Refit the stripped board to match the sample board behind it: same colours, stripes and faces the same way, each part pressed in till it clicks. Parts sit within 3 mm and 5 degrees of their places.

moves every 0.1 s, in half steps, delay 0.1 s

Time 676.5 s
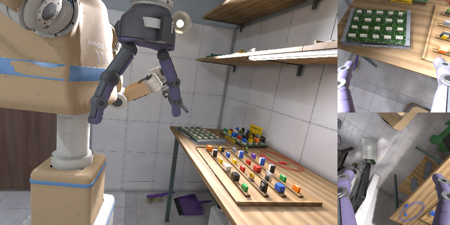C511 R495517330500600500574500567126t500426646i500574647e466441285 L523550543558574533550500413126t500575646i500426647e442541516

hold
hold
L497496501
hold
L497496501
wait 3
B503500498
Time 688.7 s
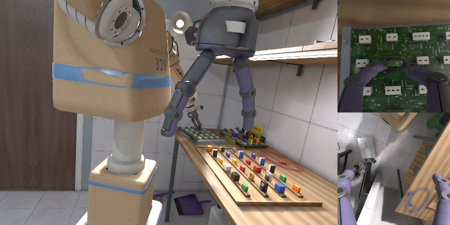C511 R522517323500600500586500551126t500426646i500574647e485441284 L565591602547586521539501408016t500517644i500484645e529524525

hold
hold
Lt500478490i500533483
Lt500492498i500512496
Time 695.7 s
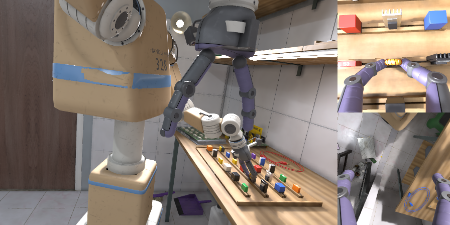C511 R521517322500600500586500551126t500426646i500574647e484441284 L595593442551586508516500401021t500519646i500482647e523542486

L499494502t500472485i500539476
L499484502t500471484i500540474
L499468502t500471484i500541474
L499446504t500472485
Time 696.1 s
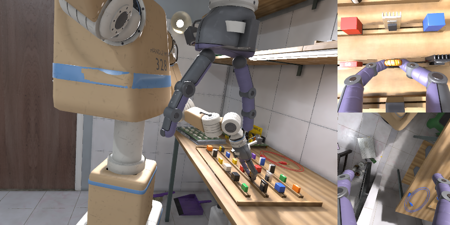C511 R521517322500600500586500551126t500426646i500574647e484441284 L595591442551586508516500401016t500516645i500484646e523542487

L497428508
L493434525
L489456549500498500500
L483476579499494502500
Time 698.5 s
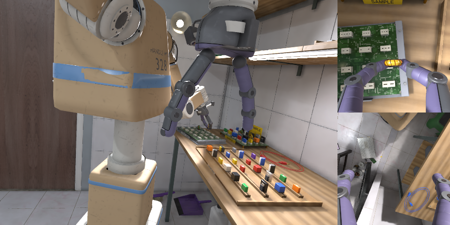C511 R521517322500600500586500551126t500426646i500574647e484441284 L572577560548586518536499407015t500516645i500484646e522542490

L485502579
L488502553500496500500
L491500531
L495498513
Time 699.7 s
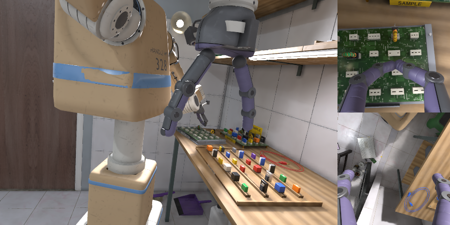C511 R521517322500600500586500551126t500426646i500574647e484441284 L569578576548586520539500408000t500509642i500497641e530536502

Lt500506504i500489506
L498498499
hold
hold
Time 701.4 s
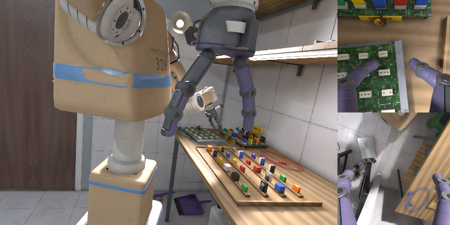C511 R521517322500600500586500551126t500426646i500574647e484441284 L588579561548586518534500406049t500533646i500467647e535535493

L509500493
L503498497500500500500
hold
hold
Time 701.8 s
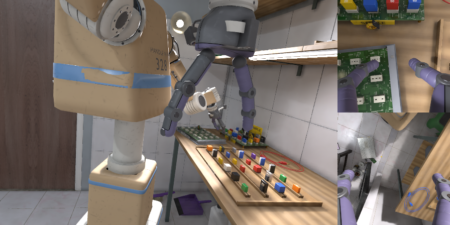C511 R521517322500600500586500551126t500426646i500574647e484441284 L591580559549586517533500406049t500533646i500467647e536534491

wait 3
L496496501
hold
L497498501
hold
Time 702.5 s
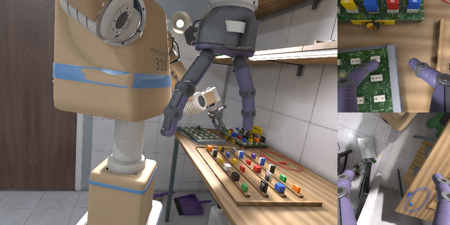C511 R521517322500600500586500551126t500426646i500574647e484441284 L591579559549586517533500406049t500533646i500467647e536534491

hold
B501502500
B506512500
B514525500
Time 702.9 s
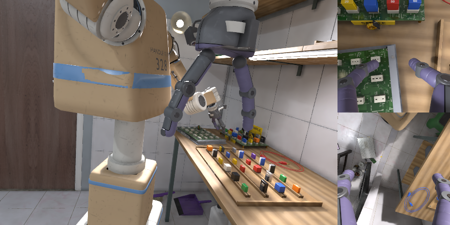C511 R522517323500600500586500551126t500426646i500574647e484441284 L591579559549586517533500406049t500533646i500467647e536534491

B520537500
B524544501
B525546501
B522540500
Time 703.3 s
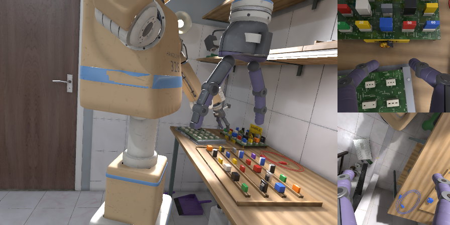C511 R534517338500600500586500552126t500426646i500574647e495440297 L603580575549586517533500406049t500533646i500467647e546534504

B517531500
B508516500
hold
hold
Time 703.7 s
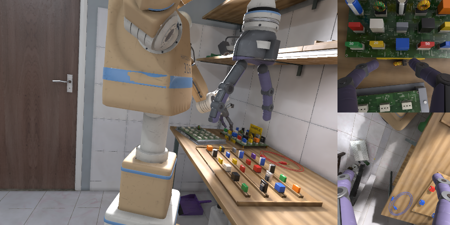C511 R541517347500600500586500551126t500426646i500574647e503441308 L610580584549586517533500406049t500533646i500467647e554534515

hold
hold
hold
hold
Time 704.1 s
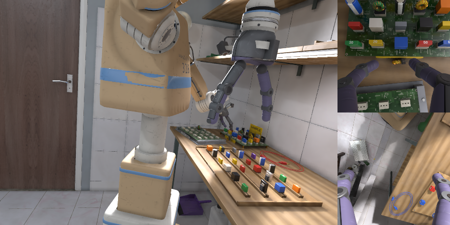C511 R540517347500600500586500551126t500426646i500574647e503441308 L610580583549586517533500406049t500533646i500467647e555534516

hold
hold
hold
hold
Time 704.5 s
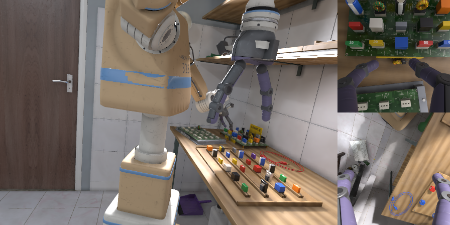C511 R540517347500600500586500551126t500426646i500574647e503441308 L610579583549586517533500406049t500533646i500467647e555534516

L498506499499500491500
L496514499498498480500
L495522496498498474500
L494528494498498470500
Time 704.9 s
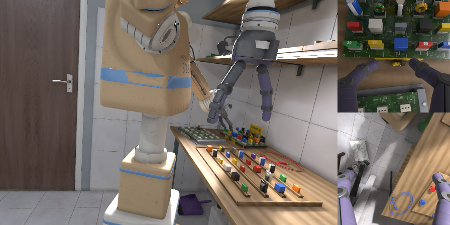C511 R540517347500600500586500551126t500426646i500574647e503441308 L610582583556581517533496406049t500533646i500467647e558532512

L494530492499496468500
L494530492499496468500
L494526492498498474500
L496520492498498480500
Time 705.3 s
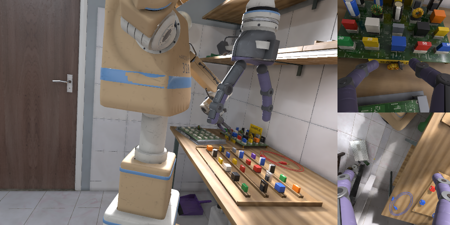C511 R540517347500600500586500551126t500426646i500574647e503441308 L610588582573566517533487406049t500533646i500467647e568521510

L497510497498498489500
hold
L496498499
hold
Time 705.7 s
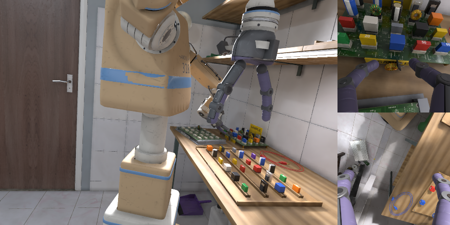C511 R540517347500600500586500551126t500426646i500574647e503441308 L610590581578561517533484407049t500533646i500467647e571518515

L498500499t500499500i500502500
L501510503500502500500i500501500
L503522503
L504524501498502499500
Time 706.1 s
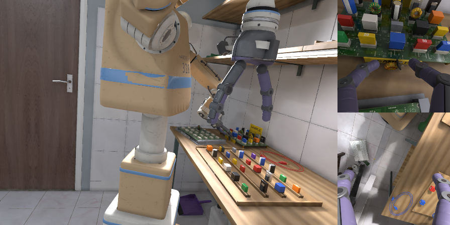C511 R540517347500600500586500551126t500426646i500574647e503441308 L610591581578561516532484407048t500533646i500468647e570518515

L501520503
L499516502
L500508500
L498502499
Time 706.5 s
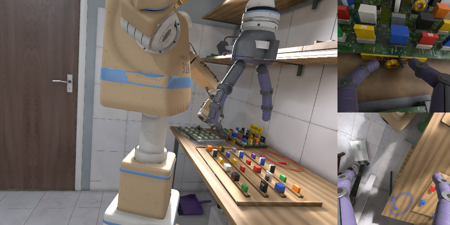C511 R540517347500600500586500551126t500426646i500574647e503441308 L611596581578561515531483407048t500532646i500468647e568520518

hold
hold
Lt500494500i500506500
Lt500488500i500512500
Lt500488500i500512500
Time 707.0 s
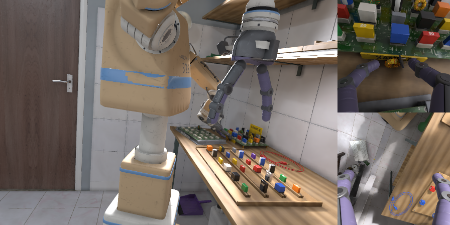C511 R540517347500600500586500551126t500426646i500574647e503441308 L611596581578561515531483407046t500531646i500469647e568520518

Lt500498499i500502499
Lt500495498i500508498
Lt500494498i500509497
hold
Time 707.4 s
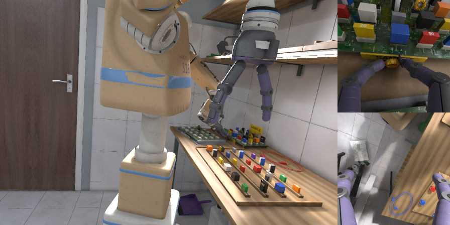C511 R540517347500600500586500551126t500426646i500574647e503441308 L611596581578561515531483407028t500522645i500478646e568520518

L498492499i500508498
L496486501
L494478500t500494499
L491470497
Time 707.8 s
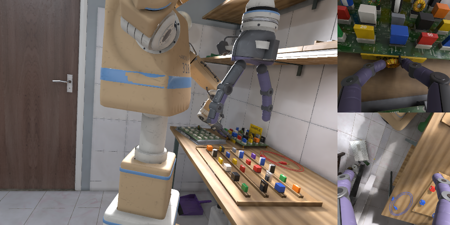C511 R540517347500600500586500551126t500426646i500574647e503441308 L611595581578561515532483407024t500521646i500480646e569520518

L487456495t500494498i500509497
L485450495t500494498
L491466497500500500500
hold
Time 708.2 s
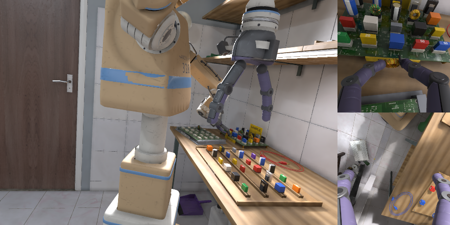C511 R540517347500600500586500551126t500426646i500574647e503441308 L608587581578561516532483407024t500520646i500479646e571518514

hold
L497498501
L496498499499500502500
L497496490500504511500
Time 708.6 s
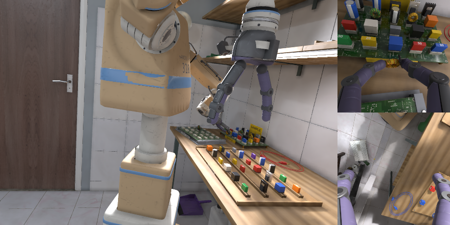C511 R540517347500600500586500551126t500426646i500574647e503441308 L608586580578561515532483407024t500520646i500479646e571517513

L496494482502508520500
L496492475502512526500
L495492471502514530500
L497492467501514532500
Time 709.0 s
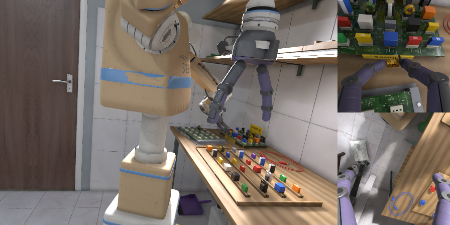C511 R540517347500600500586500551126t500426646i500574647e503441308 L607586577570570512529488405024t500520646i500479646e566524506

L499492466501514532500
L500494464501514532500
L500496464501516532500
L500496464501516532500
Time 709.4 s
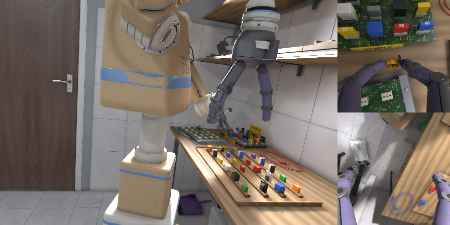C511 R540517347500600500586500551126t500426646i500574647e503441308 L606585570551585507522495402024t500520646i500479646e549538506

L499496466501516532500
L497498465501516534500
L497500467500516532500
L499502468500516532500
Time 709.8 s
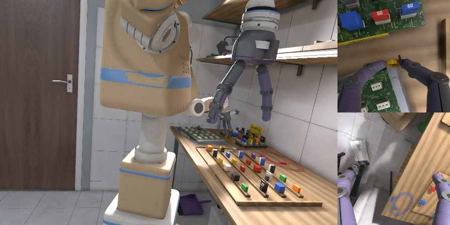C511 R540517347500600500586500551126t500426646i500574647e503441308 L605586562529596504512501401024t500520646i500480646e539543520

L499502468499516534500
L498502470501516534500
L498504470501516532500
L498506470500514532500
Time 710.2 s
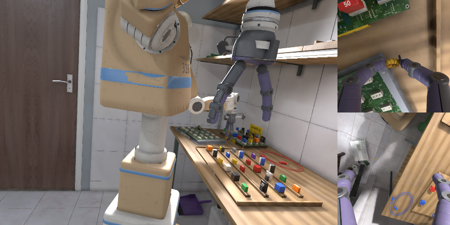C511 R540517347500600500586500551126t500426646i500574647e503441308 L604588555505600503500503400024t500520646i500480646e542539528

L498508470499514534500
L498514474501514532500
L498520480501514532500
L498522489501512528500
